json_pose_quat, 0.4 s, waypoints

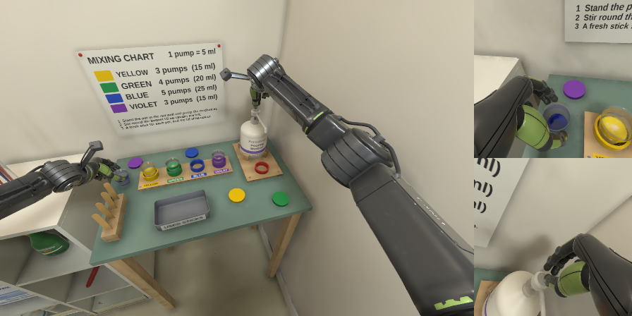R 756 -67 242, 25 -2 -97, 96 -15 25, 3, tips 15 38 124, 23 56 126, 6 55 125, -10 41 66, -22 39 60. L 577 434 58, 36 -36 -86, -71 -70 0, 53, tips 15 -14 124, 24 -79 125, 6 -84 125, -10 -40 66, -21 -39 60. Base. Head 0 43. Camera 107 3 577, 73 0 -68, 0 -100 0
{"right": {"position": [0.756, -0.067, 0.242], "rotation": [0.091, 0.752, 0.647, 0.089], "gripper": 0.003, "thumb": [0.015, 0.038, 0.124], "index": [0.023, 0.056, 0.126], "middle": [0.006, 0.055, 0.125], "ring": [-0.010, 0.041, 0.066], "little": [-0.022, 0.039, 0.060]}, "left": {"position": [0.577, 0.434, 0.058], "rotation": [0.101, 0.889, -0.373, 0.244], "gripper": 0.053, "thumb": [0.015, -0.014, 0.124], "index": [0.024, -0.079, 0.125], "middle": [0.006, -0.084, 0.125], "ring": [-0.010, -0.040, 0.066], "little": [-0.021, -0.039, 0.060]}, "base": [0.000, 0.000, 0.000], "head": [0.001, 0.750]}

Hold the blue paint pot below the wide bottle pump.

{"right": {"index": [0.024, 0.056, 0.125], "middle": [0.006, 0.056, 0.125], "ring": [-0.010, 0.040, 0.066], "little": [-0.021, 0.039, 0.059]}, "left": {"position": [0.577, 0.435, 0.050], "rotation": [0.100, 0.890, -0.372, 0.244], "gripper": 0.048, "middle": [0.006, -0.076, 0.125], "ring": [-0.010, -0.040, 0.065]}}
